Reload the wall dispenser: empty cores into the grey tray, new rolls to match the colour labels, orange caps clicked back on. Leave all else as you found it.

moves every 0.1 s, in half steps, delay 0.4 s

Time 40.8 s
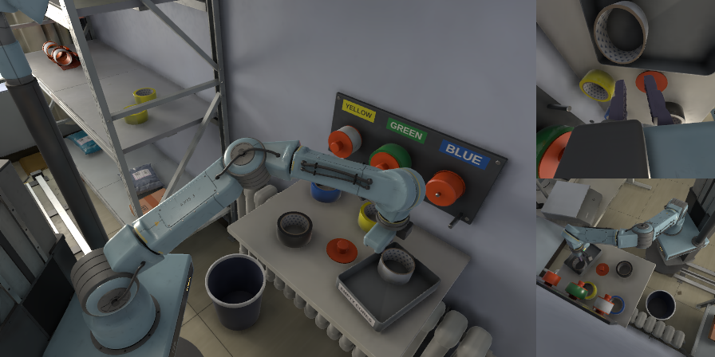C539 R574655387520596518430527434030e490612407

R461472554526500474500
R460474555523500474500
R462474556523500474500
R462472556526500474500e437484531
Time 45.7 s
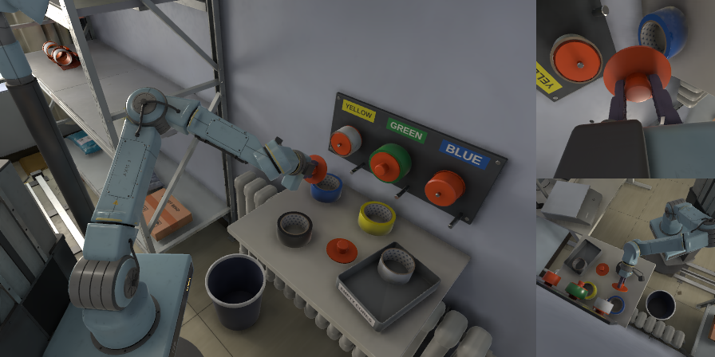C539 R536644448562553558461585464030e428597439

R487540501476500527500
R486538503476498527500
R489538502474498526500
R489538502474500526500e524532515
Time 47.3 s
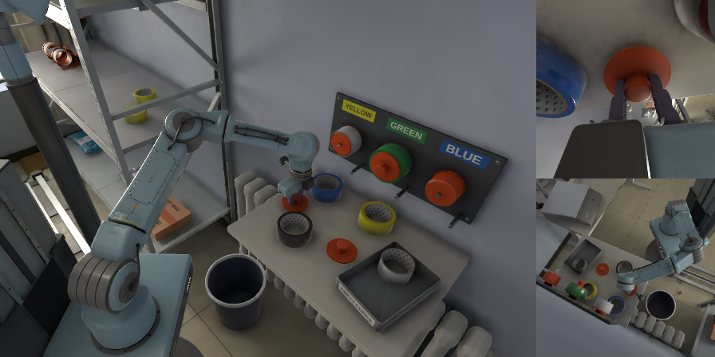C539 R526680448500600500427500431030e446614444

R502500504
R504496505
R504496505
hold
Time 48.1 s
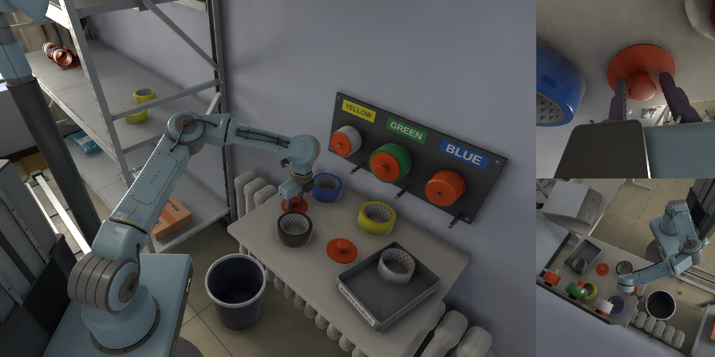C539 R527682449500600500427500431043e447616445

R503454502506500494500
R504446505509500489500
R504448505515500484500
R506456506521500478530e463470495
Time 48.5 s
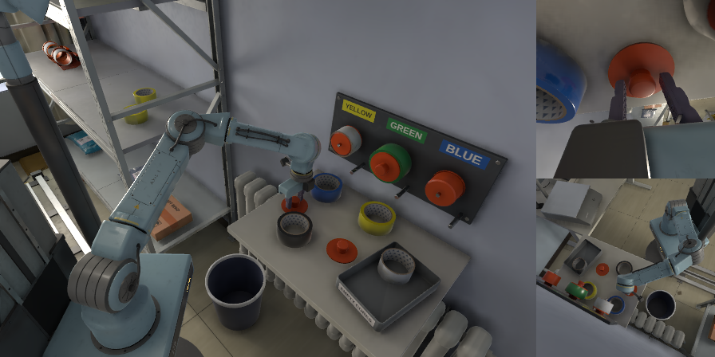C539 R527680449500600500427500431043e447615445

R506460506526500474500e459474498
R507460507526500474500
R507458507524502473500
R507458507524502473500
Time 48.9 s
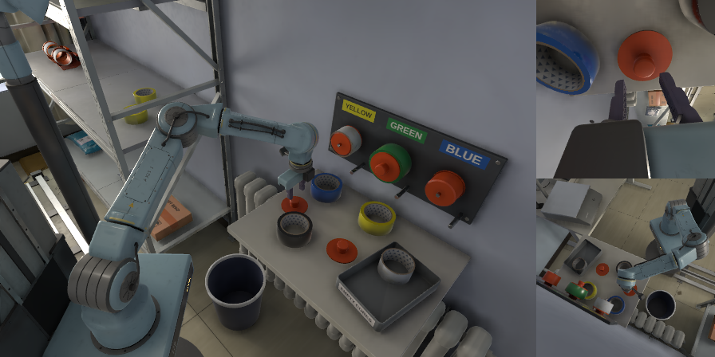C539 R528669450510599509428513432043e443608442

R506458509524500473500
R509458508524500473500
R509458508523500474500
R509458508525500476500
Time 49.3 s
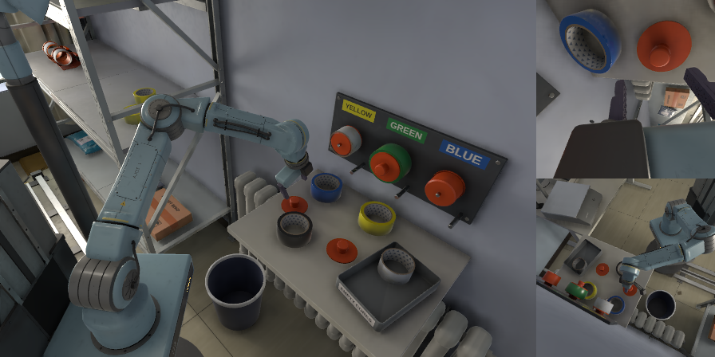C539 R530660452529592528433540437072e435602441

R509458508526502474500
R511458509524502473500e481496500
R512458510524500473500e485502505
R514458511524500473500
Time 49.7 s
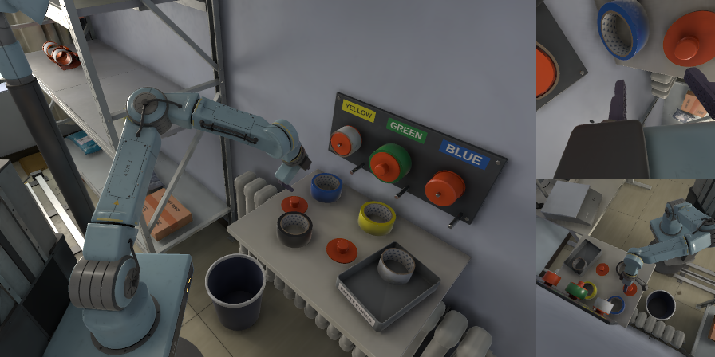C539 R532651454546577544444563447072e428597439

R514458511526500474500
R516458512525500476500
R519458515524502473500
R521460516524502473500
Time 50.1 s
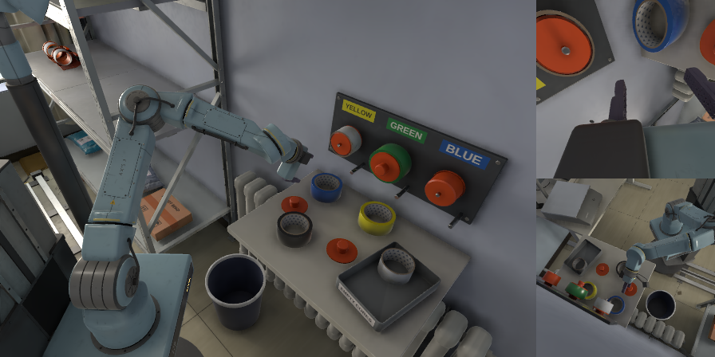C539 R534641456560557557459582461072e424595438

R522464518526500474500
R525468516524500473500
R530472519524500473500
R537476524522500476500
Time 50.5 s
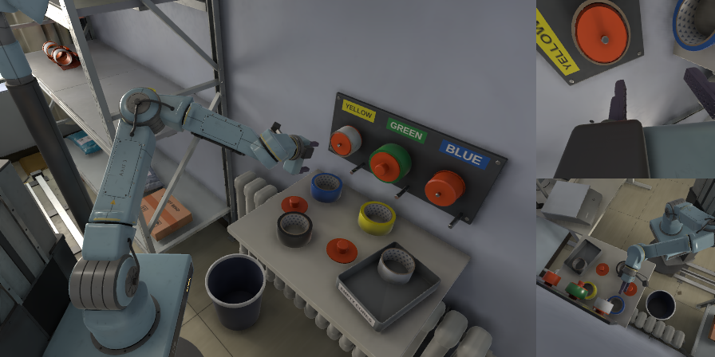C539 R538632459569533565476594477072e424598440

R548486533514500485500
R556494538
R547500530501500498500
R530500519
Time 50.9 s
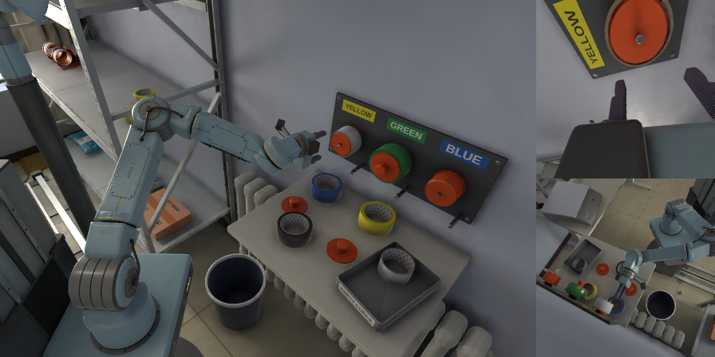C539 R544625463572507569495600495072e427606445

R516500508
R508500498
hold
R501500498
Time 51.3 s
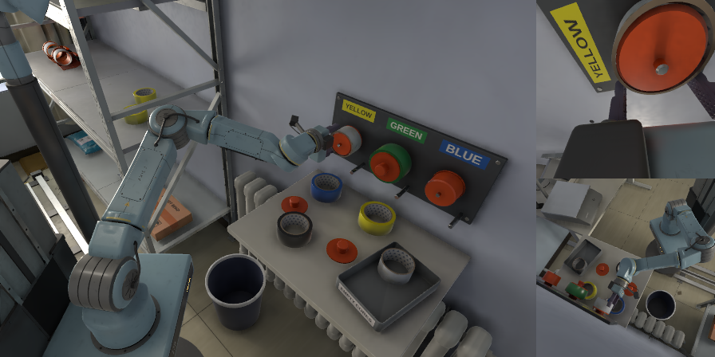C539 R554624470572500569500600500072e436613447

R501500498500500500494
hold
R500500500
R500500500500500500490
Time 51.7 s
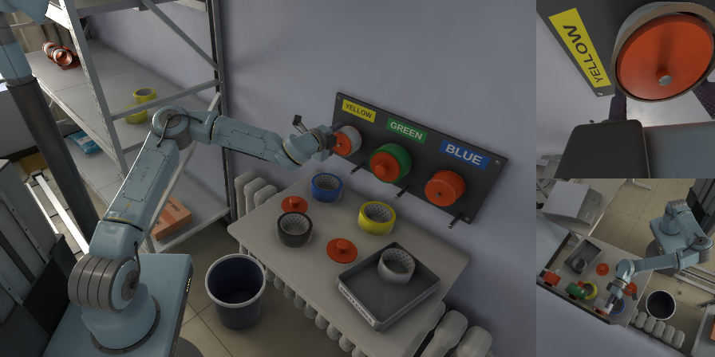C539 R555624470572500569500600500072e438613447

hold
hold
R500498500501500498504
hold
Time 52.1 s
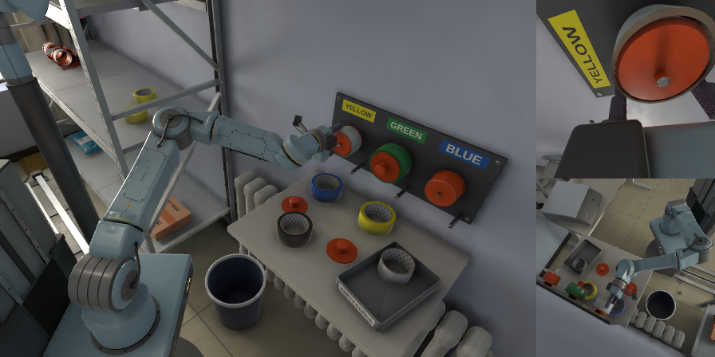C539 R556624470572500569500600500070e438613447

hold
hold
hold
hold
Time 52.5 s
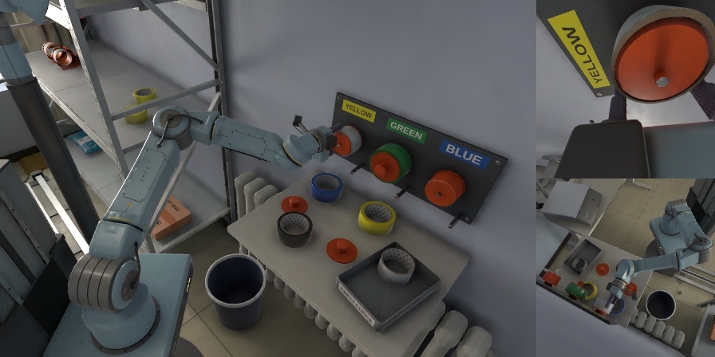C539 R556624470572500569500600500070e438613447

R499496502
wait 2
R492496495
R486496489
R484496485
R484496485500502500500
hold
R492496495500500500510
R488496504
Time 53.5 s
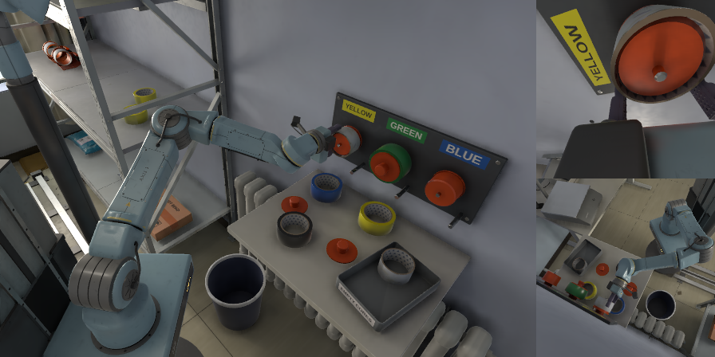C539 R554624469572500569500600500070e437613447

R483496513
R488500511
hold
hold
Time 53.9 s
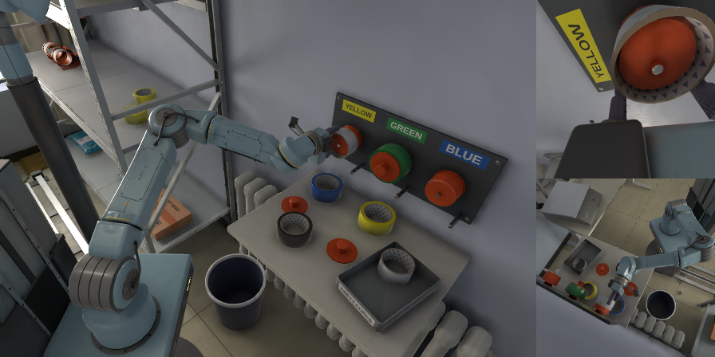C539 R552624467572500569500600500072e436612447

hold
hold
hold
hold
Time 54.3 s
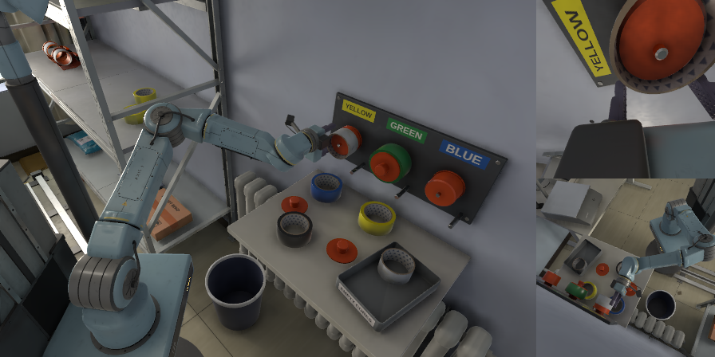C539 R550624469572500569500600500072e433611447

R500502500
hold
R500502500
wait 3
R485500486e488502504
R470500472
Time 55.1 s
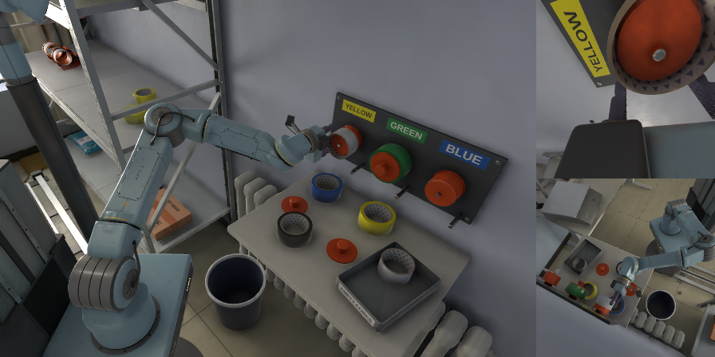C539 R550624469572500569500600500072e433612447

R465500466
R472500466
R494496465
R516490467500500500460
R534488469500500500460
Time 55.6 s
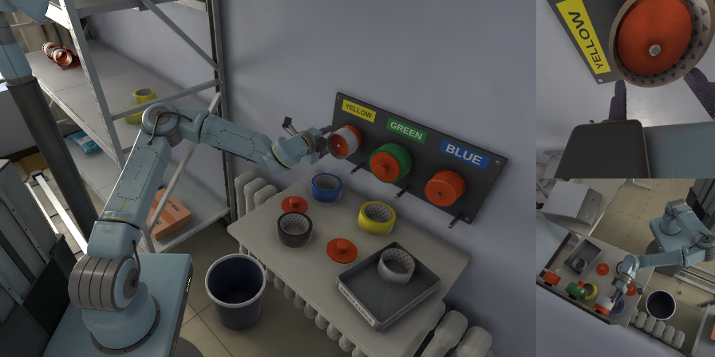C539 R547624466572500569500600500072e431611448

R534488476500500500460
R523492486500500500460
R508498495500500500468
hold
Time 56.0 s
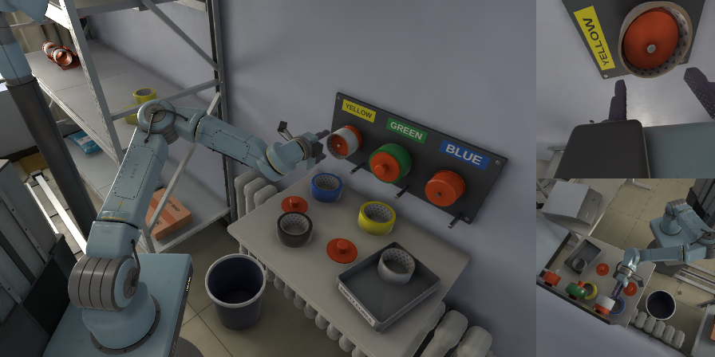C539 R545623459573500569500600500072e431609446

hold
hold
hold
R513500513
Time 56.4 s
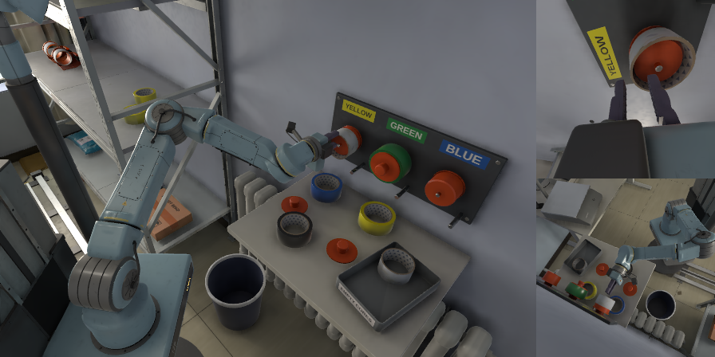C539 R550621455573500569500600500021e436608444

R526500523
R526502523
R516502515500500500483
R507506507
R503508502
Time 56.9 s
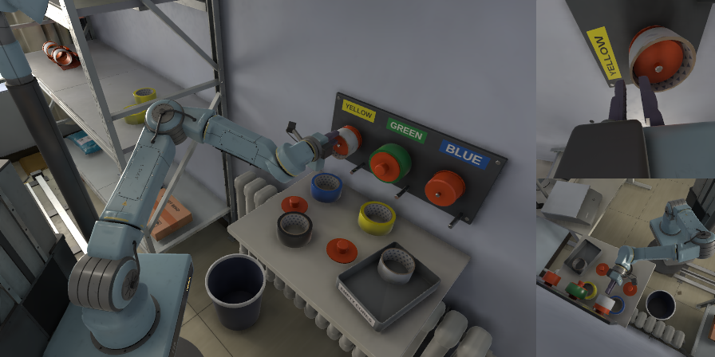C539 R551621456573500569500600500018e437608444

hold
hold
hold
R489498491
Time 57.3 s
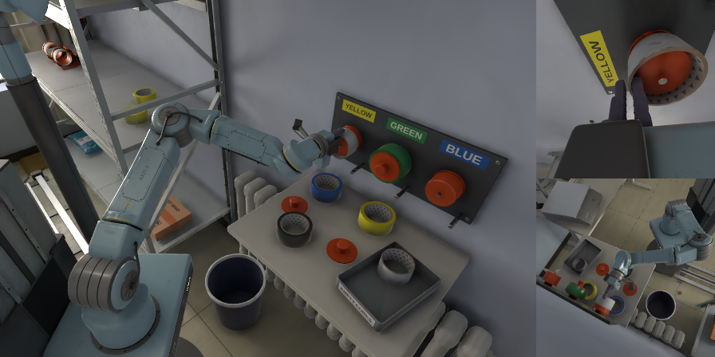C539 R555623460573501569499600500005e439610445

R480500480
R470500472e482496503
R465500466
R458502454499502502500
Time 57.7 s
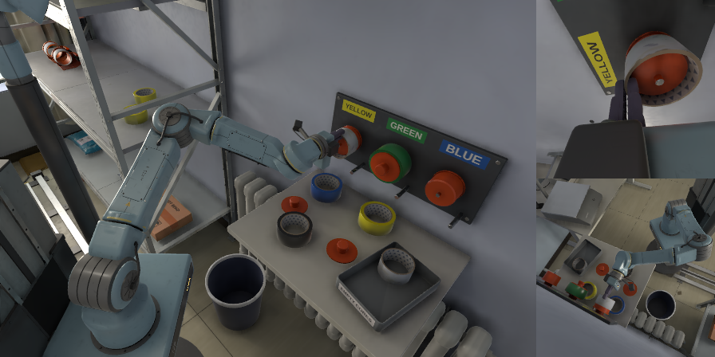C539 R555623460573501569499600500003e440610445

R458506440496502507500
R472514432491504518500
R493522425486506526500
R508526420482508531500e520458465
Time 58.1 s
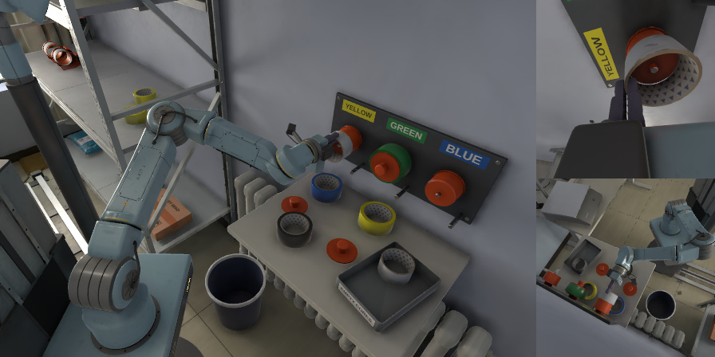C539 R549623454573500569500600500003e436609445

R517526425481510533500
R524526428481510533500
R529524428483510534500
R532526430483510534500
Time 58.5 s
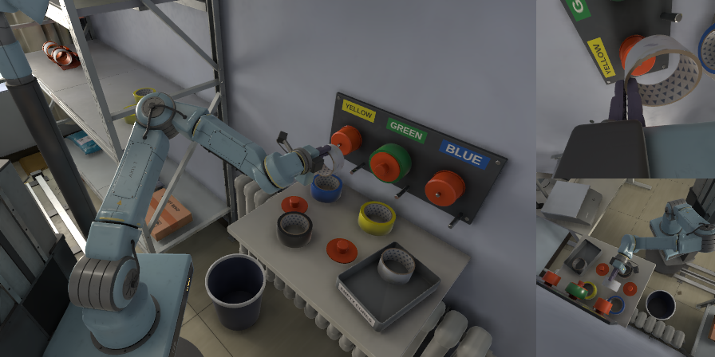C539 R543625440574513566488599494003e433600440

R531526432482508531500e553494472
R536526433482508531500
R536526435481510533500
R535524434481510533500
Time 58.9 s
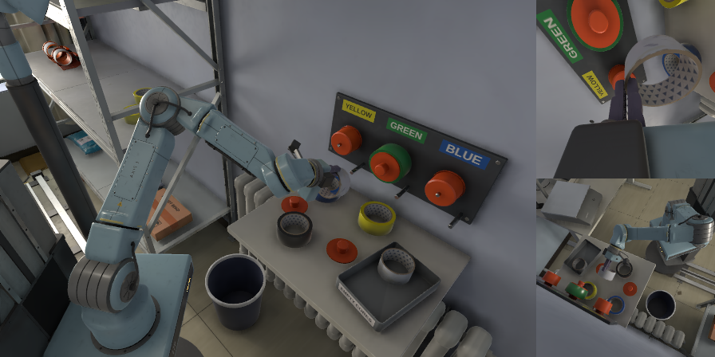C539 R548631423572540557463591483003e441593432

R537526434481510533500
R537526434484508533500e571524469
R536526435484508533500
R535528437482510531500
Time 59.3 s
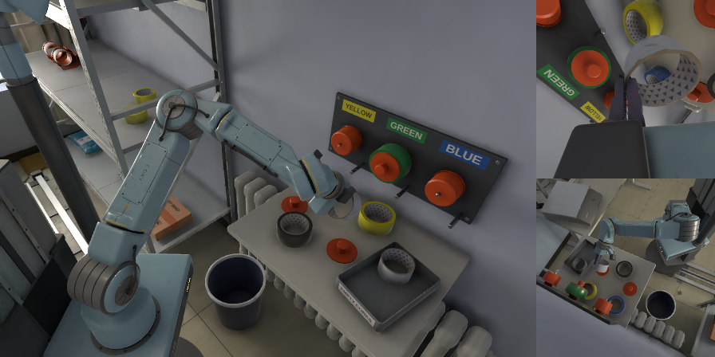C539 R556637408563564545440576475003e453592425

R538530436482510531500
R537532438482508531500
R535534437483508534500
R531536439484510533500
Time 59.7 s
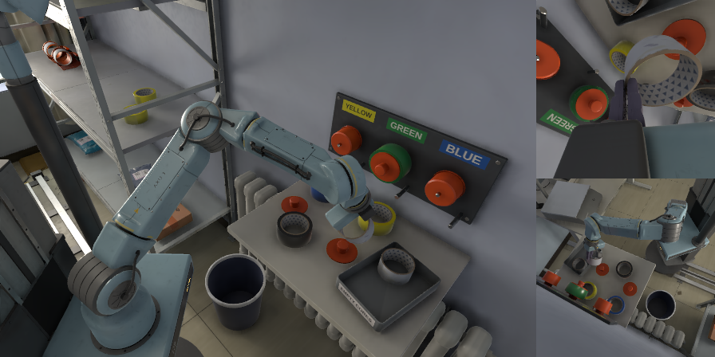C539 R564643394547583531422555471003e468597418

R531540439482510531500e571556441
R527550446482508531500e567564443
R523560453483508530500
R515570469491506518500
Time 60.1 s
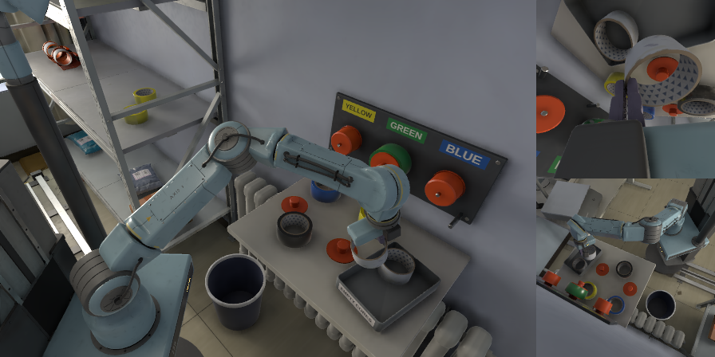C539 R571650380526595516409530471003e484604408

R506572487496502507500
R501558498
R500538500
R499522502
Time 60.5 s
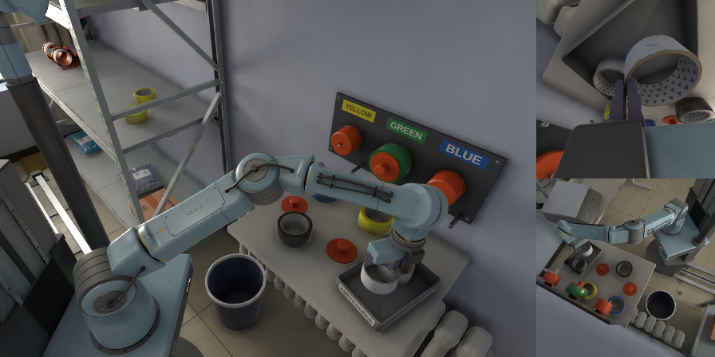C539 R577661368503600502403504476003e499617395

R499512502
R500506500
R501502498500500500510
R504502500500500500508
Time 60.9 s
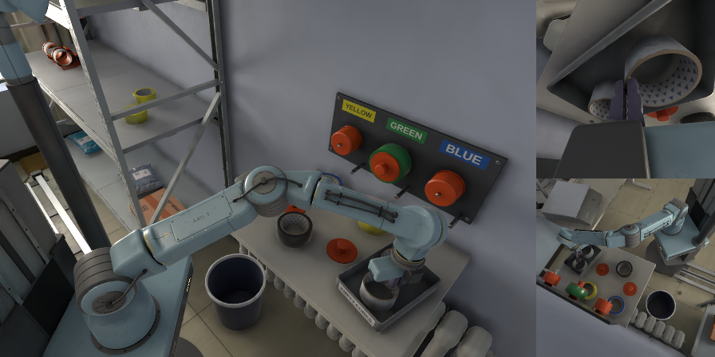C539 R578673366500600500403500477003e501624395

R506500502
hold
R503500499
hold
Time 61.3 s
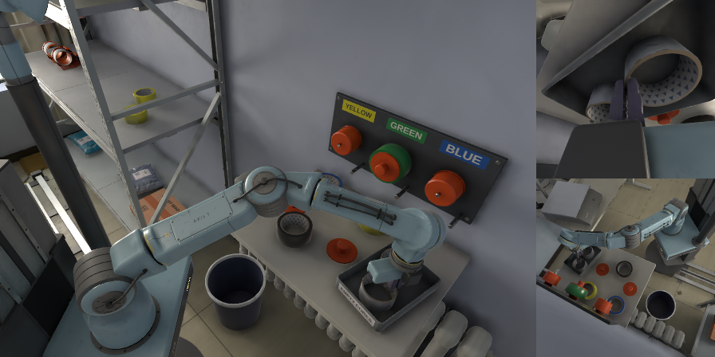C539 R578675366500600500403500477007e502625396

R500500500
hold
hold
hold
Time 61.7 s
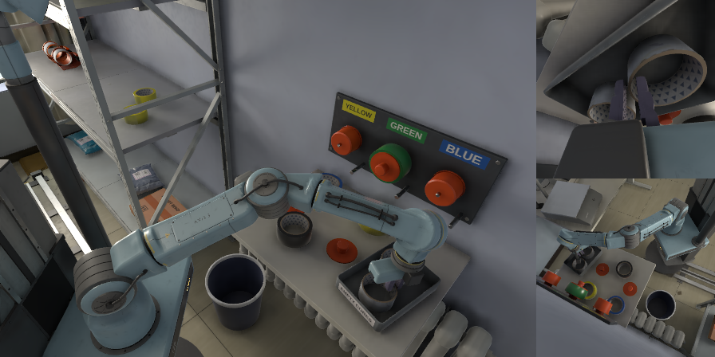C539 R579675366500600500403500477014e502625395

R500486500
R501468503
R498450511e494480494
R494440525503496499500e487474501
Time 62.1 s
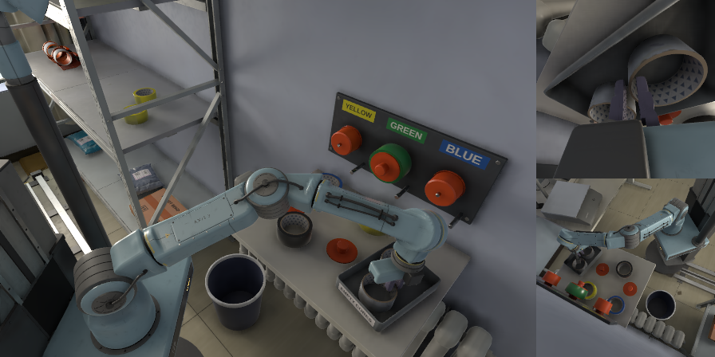C539 R579675366500600500403500477014e502625395

R481444552503490495500e472464532
R469454580504486493517e454460561
R461466596504484493500
R457476598504484493500
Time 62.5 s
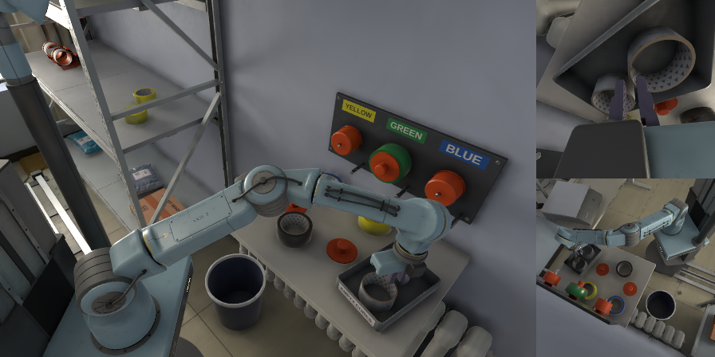C539 R579667368500600500403500476014e501622394

R455482601505482492500
R455486601504482490500e437480569
R456490600503484492500
R455492601504484493500
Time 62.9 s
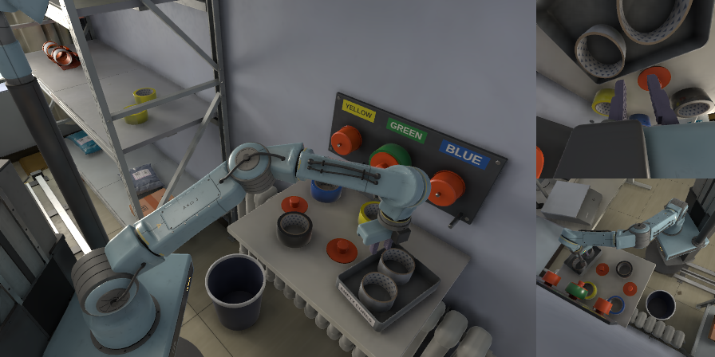C539 R572658385505600503406506466031e493614404

R454492599505482492500
R453496600505482492500e435492551
R455500601504484493500e438502549
R457504601504484493500e442504544
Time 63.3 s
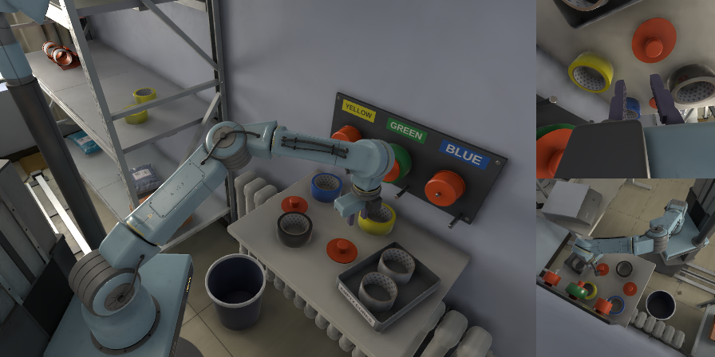C539 R562655408511599507412513455031e478609420

R456510603505482492500e443508542
R460518600504482490500
R468532591503484492500
R477544578503488495500
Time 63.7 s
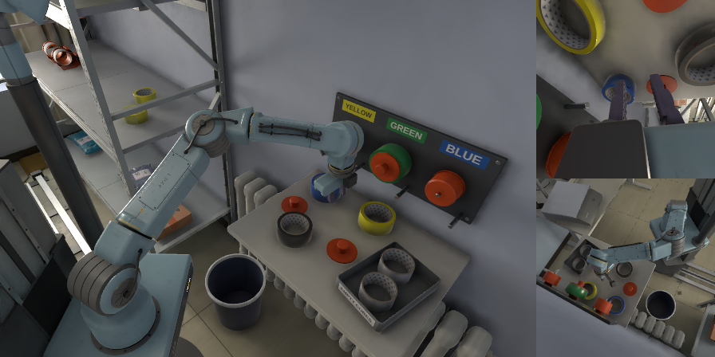C539 R552654429516598513419520444031e464607430

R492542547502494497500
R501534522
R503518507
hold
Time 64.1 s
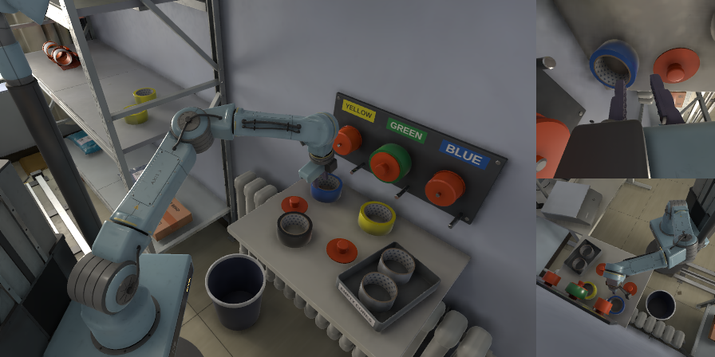C539 R544660450520596518429526435031e453610439

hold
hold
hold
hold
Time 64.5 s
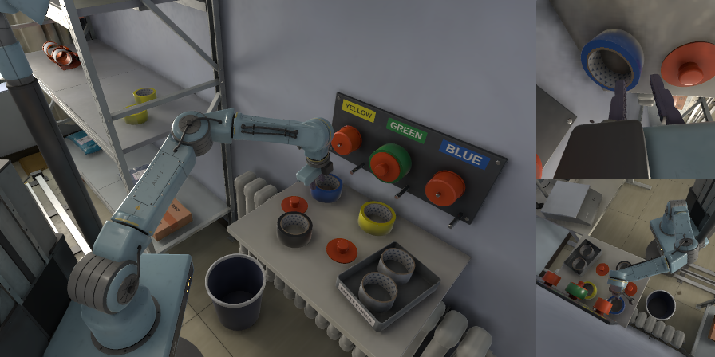C539 R544666455520596519430528434031e452615442

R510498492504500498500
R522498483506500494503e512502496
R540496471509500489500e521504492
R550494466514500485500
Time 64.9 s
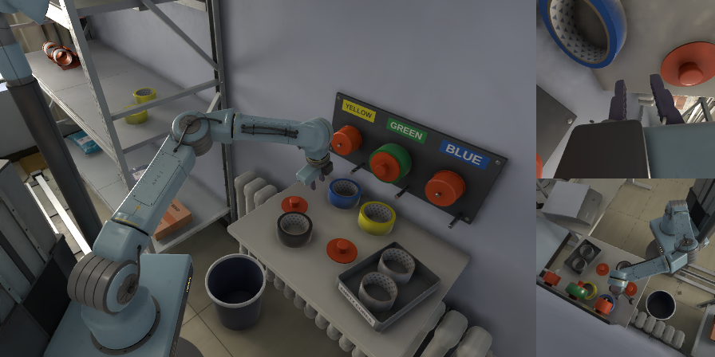C539 R544665455520596519430528434031e452615442

R544494468513500487500
R530496479508500491500
R514498492
hold
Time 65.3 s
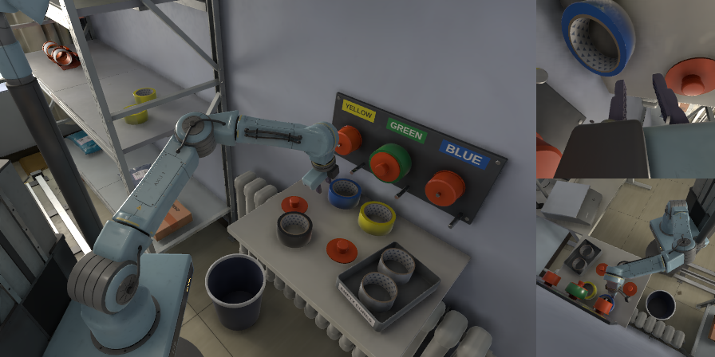C539 R550665451526594524432535436034e454615441

R500500500
hold
R500504500
R507520504
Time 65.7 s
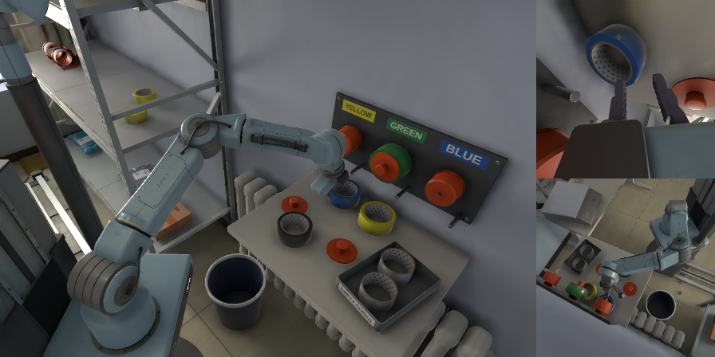C539 R556664447531591529434542438034e458614438

R514538511
R518546513
R511540512
R506528506
R502518501500500500466
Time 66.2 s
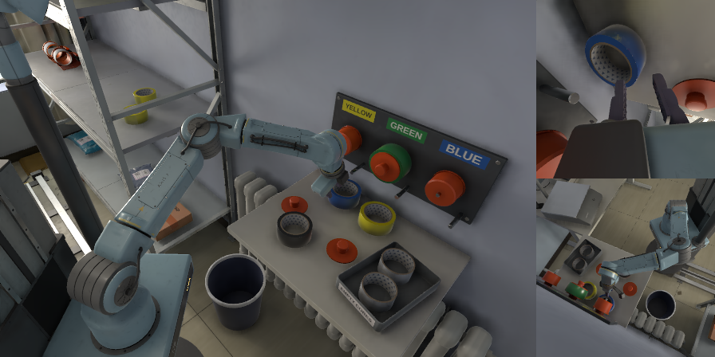C539 R556666447531591529434542438034e459615439

R499508497
R498504496
hold
hold
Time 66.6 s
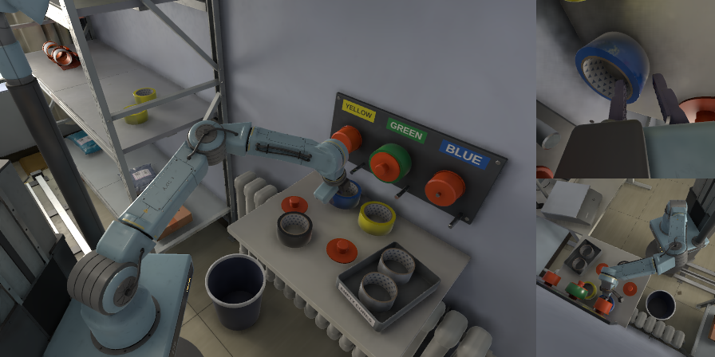C539 R559674450531591529434542438034e462620440

hold
hold
hold
R493496493e491498504
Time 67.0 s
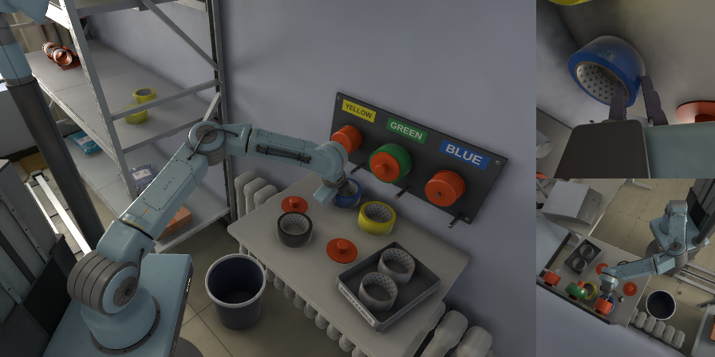C539 R558675449531591529434542438020e461621440

R481488481501500498500e482488505
R471478460506500494500
R466474438511500490500
R474472422516500482500
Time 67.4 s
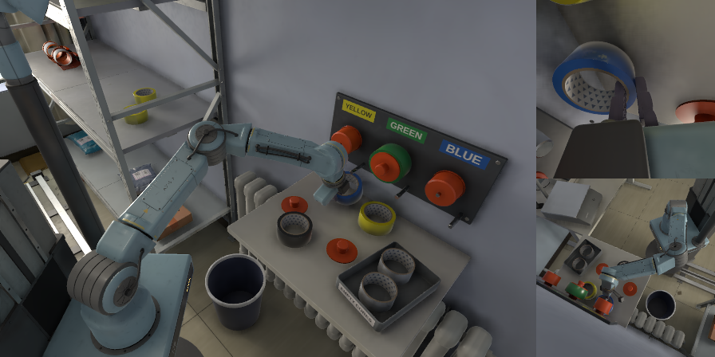C539 R558675449531591529434542438013e461621440

R484474417522500476500e487446475
R496474412523502474500
R509472415523502474500
R519470417524500473500
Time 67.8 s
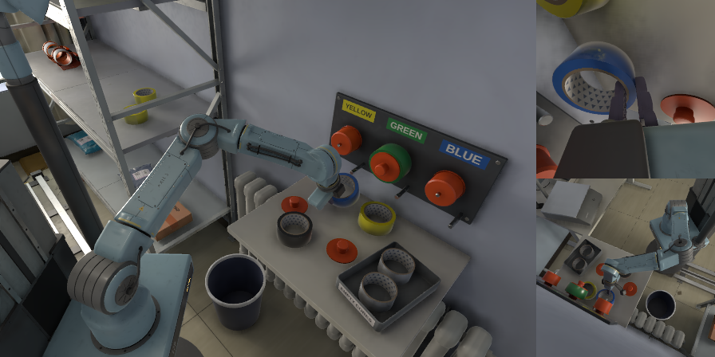C539 R553671441534588533436547440013e456614440

R531466418525500471500e549472446
R541464424526500474500e557484444
R550462432526500474500
R560462439524500473500
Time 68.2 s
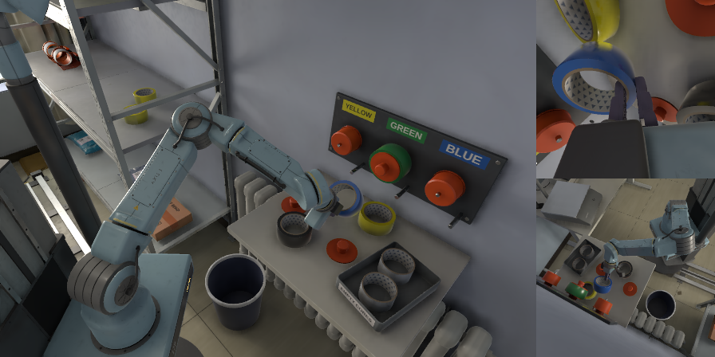C539 R552665423550573547447568450013e456603432

R568462446525500471500
R576462456525500471500
R580462463524500473500e564532455
R585464474524500473500e562544461
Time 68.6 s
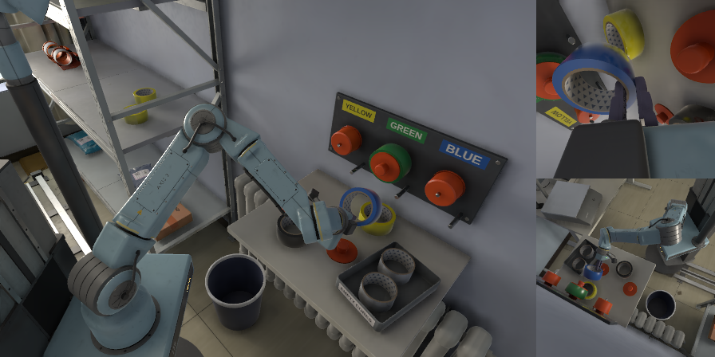C539 R561658406562551559462586465013e468598420

R588466485526500474500
R587472501522502476500
R580478515518502483500
R556488524511500490500
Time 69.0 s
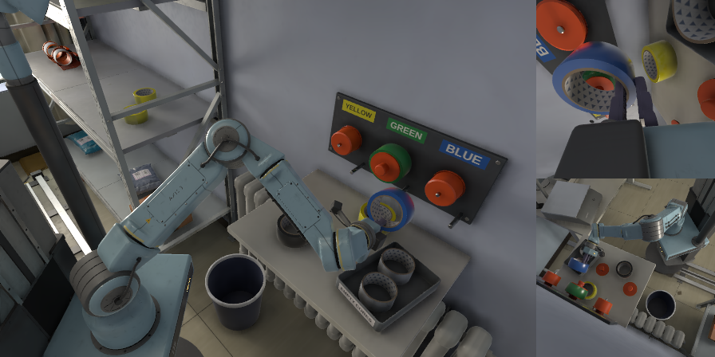C539 R576649396570526566482597482013e482602408

R531496522
R514500516
hold
hold
